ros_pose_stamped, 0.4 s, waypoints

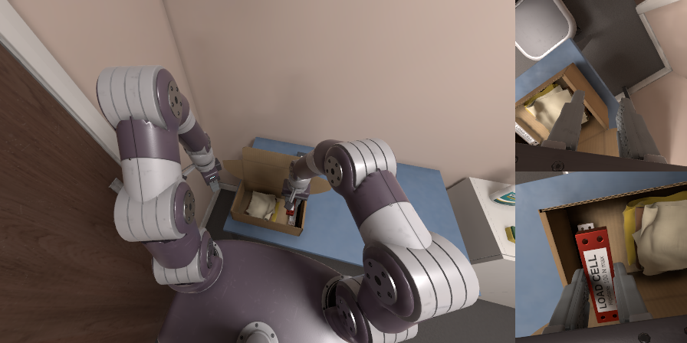R 381 -31 962, -1 -1 -100, 0 100 -1, 30. L 340 276 1043, 1 -1 -100, 71 71 0, 38. Base. Camera 11 20 1679, 55 14 -82, 24 -97 0
right_pose: {position: {x: 0.3811, y: -0.0311, z: 0.9618}, orientation: {x: 0.001, y: -1.000, z: 0.005, w: 0.003}}
right_gripper: {position: 0.0296}
left_pose: {position: {x: 0.3404, y: 0.2761, z: 1.0430}, orientation: {x: 0.383, y: 0.924, z: -0.002, w: 0.005}}
left_gripper: {position: 0.0376}
base: {forward: 0.0000, left: 0.0000, turn_left: 0.000}

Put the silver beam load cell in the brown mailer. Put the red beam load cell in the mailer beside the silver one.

right_pose: {position: {x: 0.3855, y: -0.0066, z: 0.9342}, orientation: {x: 0.001, y: -1.000, z: 0.001, w: 0.002}}
right_gripper: {position: 0.0246}
left_pose: {position: {x: 0.3407, y: 0.2766, z: 1.0425}, orientation: {x: 0.385, y: 0.923, z: 0.000, w: 0.002}}
